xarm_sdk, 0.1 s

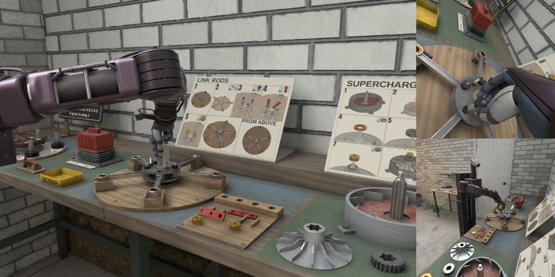R 495 -97 119, 0 0 -100, 47 88 0, 14, tips 12 24 105, 21 50 106, 5 51 104, -9 36 47, -19 35 42. Base. Camera -120 -917 384, 69 69 -22, 70 -71 -1
arm.set_servo_cartesian([495.1, -97.4, 119.3, -179.8, 0.1, 152.0])
arm.set_gripper_position(145)
arm.move_thumb(11.9, 24.4, 104.6)
arm.move_index(21.0, 50.4, 105.8)
arm.move_middle(4.7, 51.2, 104.5)
arm.move_ring(-8.9, 35.8, 47.0)
arm.move_little(-18.9, 35.4, 42.4)
base.move(0.0, 0.0, 0.0)

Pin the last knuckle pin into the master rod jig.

arm.set_servo_cartesian([495.0, -97.7, 111.9, -179.9, -0.2, 151.8])
arm.set_gripper_position(6)
arm.move_thumb(13.9, 36.8, 100.7)
arm.move_index(19.1, 42.5, 103.1)
arm.move_middle(4.7, 47.5, 102.9)
arm.move_ring(-9.0, 35.9, 46.9)
arm.move_little(-18.7, 35.4, 42.3)
